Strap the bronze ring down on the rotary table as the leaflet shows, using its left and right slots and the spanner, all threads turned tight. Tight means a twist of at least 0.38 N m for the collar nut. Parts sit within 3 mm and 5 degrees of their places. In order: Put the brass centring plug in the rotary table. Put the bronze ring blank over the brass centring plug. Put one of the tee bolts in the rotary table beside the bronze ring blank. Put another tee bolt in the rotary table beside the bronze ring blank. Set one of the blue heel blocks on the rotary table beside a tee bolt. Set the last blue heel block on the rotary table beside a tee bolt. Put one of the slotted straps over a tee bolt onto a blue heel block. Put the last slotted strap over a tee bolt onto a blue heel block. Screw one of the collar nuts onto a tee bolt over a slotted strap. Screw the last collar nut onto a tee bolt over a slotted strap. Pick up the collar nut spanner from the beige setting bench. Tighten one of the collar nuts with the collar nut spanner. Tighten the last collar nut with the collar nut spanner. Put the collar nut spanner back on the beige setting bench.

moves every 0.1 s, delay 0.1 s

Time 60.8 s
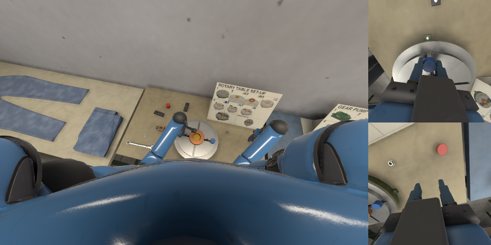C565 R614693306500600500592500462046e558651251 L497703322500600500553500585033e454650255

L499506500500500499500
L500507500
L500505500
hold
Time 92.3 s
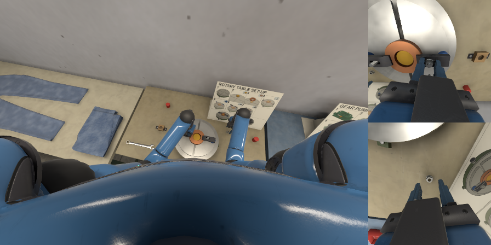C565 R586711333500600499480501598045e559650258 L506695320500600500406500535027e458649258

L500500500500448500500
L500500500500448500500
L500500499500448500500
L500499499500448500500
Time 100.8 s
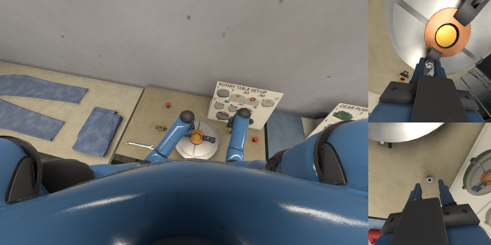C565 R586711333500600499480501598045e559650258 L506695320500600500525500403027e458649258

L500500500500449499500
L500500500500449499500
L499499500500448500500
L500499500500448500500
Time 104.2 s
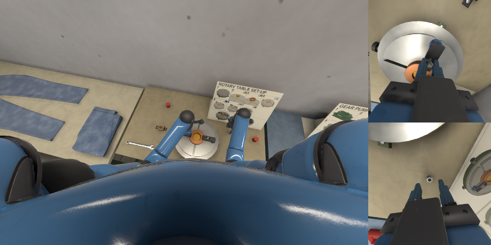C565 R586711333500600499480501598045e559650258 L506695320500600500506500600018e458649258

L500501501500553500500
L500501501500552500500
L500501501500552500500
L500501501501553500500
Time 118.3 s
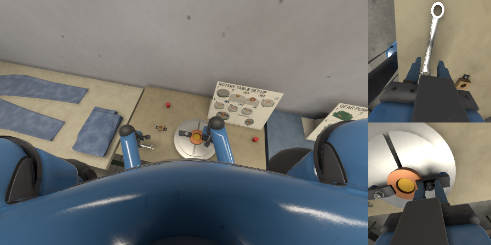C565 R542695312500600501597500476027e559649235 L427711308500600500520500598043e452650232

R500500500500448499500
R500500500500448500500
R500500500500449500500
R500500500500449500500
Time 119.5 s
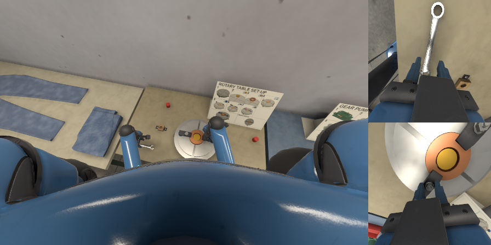C565 R541695312500600500438500578027e559649235 L427711308500600500520500598043e452650232

R500500500500448499500
R500500499500448500500
R500499499500452500500
R500499500500471500500
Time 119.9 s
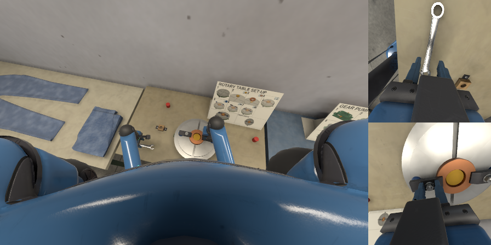C565 R542695312500600500401500511027e559649235 L427711308500600500520500598043e452650232

R500500500500490500500
hold
hold
R500500500500501500473
hold
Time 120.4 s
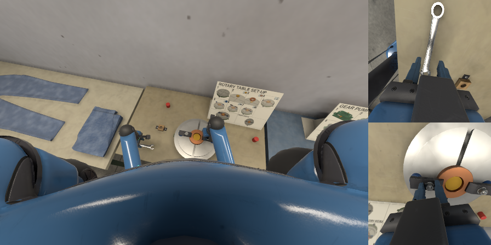C565 R541695312500600500400500493027e559649235 L427711308500600500520500598043e452650232

hold
hold
R500499500500503500500
R500499500500522500500
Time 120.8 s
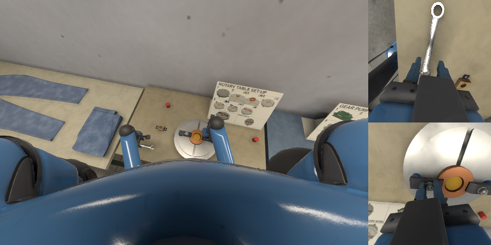C565 R542695312500600500400500494021e559649235 L427711308500600500520500598043e452650232

R500500500500542500500
R500500500500550500500
R500500500500551500500
R500500500500552500500
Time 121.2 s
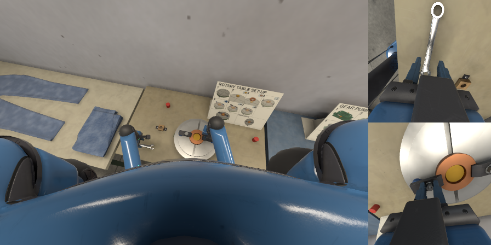C565 R542695312500600500411500545021e559649235 L427711308500600500520500598043e452650232

R500500500500552500500
R500500500501552500500
R500500500501552500500
R501500500500552500500
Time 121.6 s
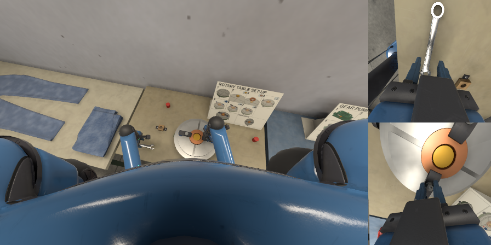C565 R541695312500600500469500595021e559649235 L427711308500600500520500598043e452650232

R501500500500552500500
R500500500500552500500
R500500500500552500500
R500500500500552500500
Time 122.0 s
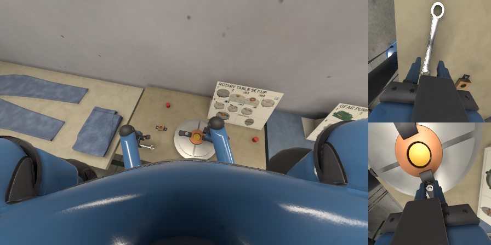C565 R542695312500600500547500588021e559649235 L427711308500600500520500598043e452650232

R500500500500552500500
R500500500500552500500
R500500500500552500500
R500500500501552500500
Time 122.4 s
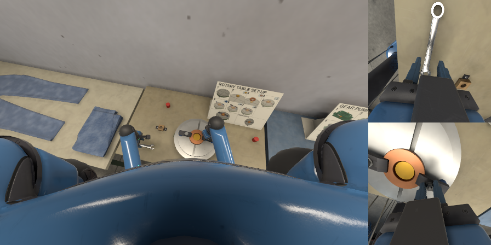C565 R542695312500600500596500528021e559649235 L427711308500600500520500598043e452650232

R500500500501552500500
R500500500500552500500
R500500500500552501500
R500500500500552500500
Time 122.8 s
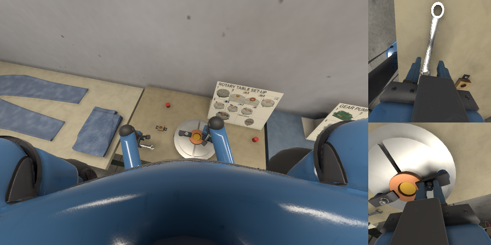C565 R541695312501600500587500451021e559649235 L427711308500600500520500598043e452650232

R500500500500552500500
R500500500500552500500
R500500500501552500500
R500500500501552500500
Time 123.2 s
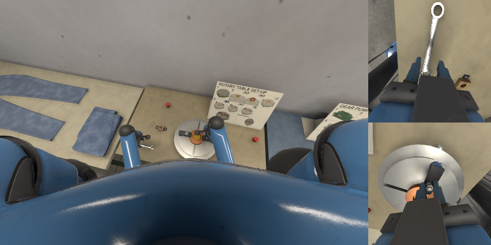C565 R542695312500600500526500403021e559649235 L427711308500600500520500598043e452650232

R500500500500552500500
R500500500500552500500
R500500500500552500500
R500500500500552500500
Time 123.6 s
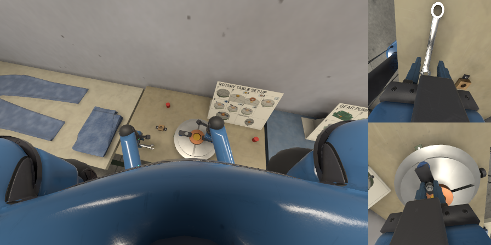C565 R542695312500600500449500414021e559649235 L427711308500600500520500598043e452650232

R500500500500548500510
R500500500501530500506
hold
R500499500500501500500
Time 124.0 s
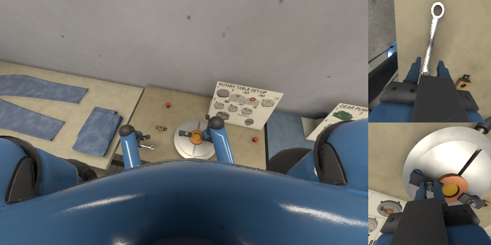C565 R542695312500600500407500463028e559649235 L427711308500600500520500598043e452650232

R500499500500496500500
R500500500500478500500
R500500500500458500500
R500500500500449500500
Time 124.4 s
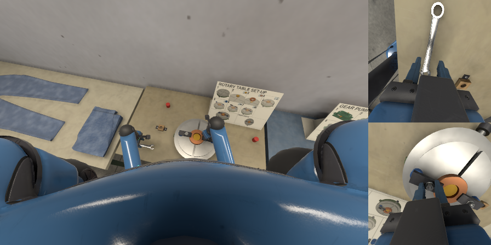C565 R542695312500600500413500451027e559649235 L427711308500600500520500598043e452650232

R500500500500448500500
R500500500500449500500
R500499500500449500500
R500499500500448499500
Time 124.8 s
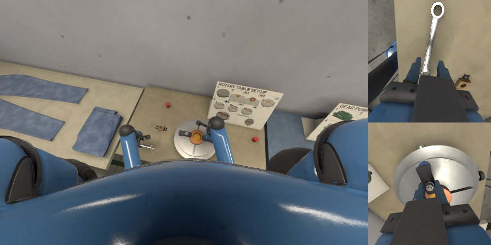C565 R542695312500600500473500404027e559649235 L427711308500600500520500598043e452650232

R500500500500448499500
R500500500500448500500
R500500500500448500500
R500500499500448500500
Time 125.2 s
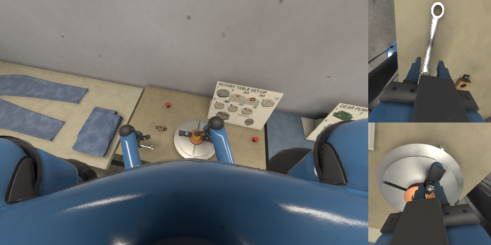C565 R542695312500600501550500413027e559649235 L427711308500600500520500598043e452650232

R500500499499448500500
R500500500500448500500
R500500501500449500500
R501499500500449499500
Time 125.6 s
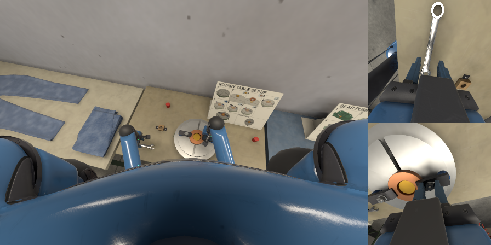C565 R541695312500600500597500475027e559649235 L427711308500600500520500598043e452650232

R500499500500448499500
R500500500500448500500
R500500500500448500500
R500500499500448500500
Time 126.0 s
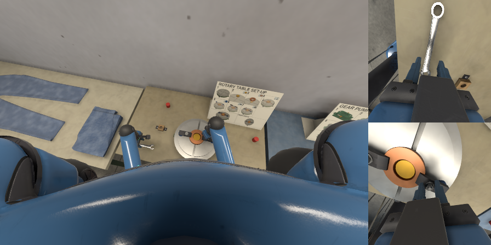C565 R542695312500600500586500552027e559649235 L427711308500600500520500598043e452650232

R500500500500448500500
R500500500500448500500
R500500500500448499500
R500500500500448499500
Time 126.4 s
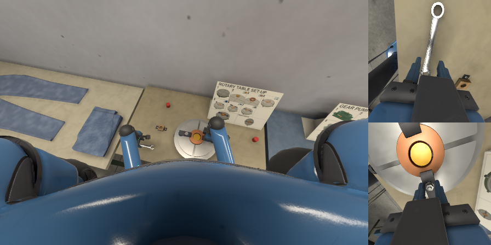C565 R542695312500600500523500597027e559649235 L427711308500600500520500598043e452650232

R500499500500448500500
R500499500500449500500
R500500500500449500500
R500500500500448500500
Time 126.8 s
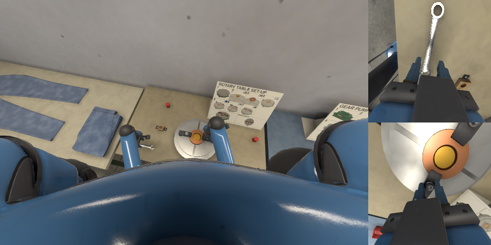C565 R542695312500600500455500589027e559649235 L427711308500600500520500598043e452650232

R500500500500448500500
R500500500500448500500
R500500500500452500500
R500499500500470500500
